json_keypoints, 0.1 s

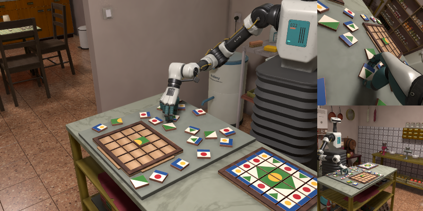R 438 -393 31, 0 0 -100, 95 31 0, 47, tips 15 14 124, 24 76 125, 6 77 125, -10 41 64, -21 39 58. Base. Camera 1450 463 751, -65 -61 -45, -67 74 -3
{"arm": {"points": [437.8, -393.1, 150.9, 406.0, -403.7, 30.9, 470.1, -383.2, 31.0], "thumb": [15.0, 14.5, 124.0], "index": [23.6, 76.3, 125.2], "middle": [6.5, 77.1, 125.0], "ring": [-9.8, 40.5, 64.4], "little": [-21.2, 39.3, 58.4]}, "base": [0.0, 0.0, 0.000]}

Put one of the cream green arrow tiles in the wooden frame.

{"arm": {"points": [437.9, -392.7, 155.4, 413.6, -401.0, 35.4, 462.7, -385.2, 35.4], "thumb": [15.9, 25.2, 123.2], "index": [23.5, 70.0, 124.3], "middle": [6.5, 72.4, 124.2], "ring": [-9.9, 40.4, 61.4], "little": [-20.4, 40.0, 56.0]}, "base": [0.1, 0.0, 0.000]}
